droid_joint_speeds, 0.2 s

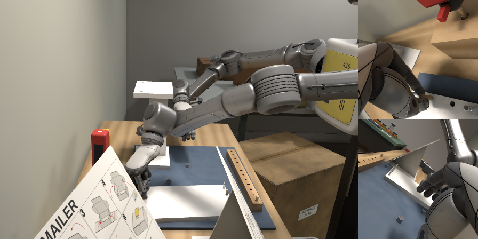R joints 59 57 -81 83 -19 45 77, 611 -109 95, 1 48 -88, -1 88 48, 98, tips 9 -6 134, 25 109 135, 7 108 136, -11 109 131. L joints 87 30 -108 67 70 -78 103, 790 222 57, -18 18 -97, -71 -71 0, 0, tips 17 -39 134, 17 -59 136, 7 -48 70, -11 -46 61. Torso joints 682. Base. Camera 805 1023 590, -13 -93 -35, -99 12 6

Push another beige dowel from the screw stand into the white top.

[0.00, 0.00, 0.00, 0.00, 0.00, 0.00, 0.00, 0.05, 0.000, 0.000, 0.000, 0.000, 0.000, 0.000, 0.000, 0.000, 0.000, 0.000, 0.000, 0.000, -0.01, 0.00, 0.00, -0.01, -0.01, 0.01, 0.00, 1.00, 0.000, 0.000, 0.000, 0.000, 0.000, 0.000, 0.000, 0.000, 0.000, 0.000, 0.000, 0.000, 0.000, 0.000, 0.000, 0.00]
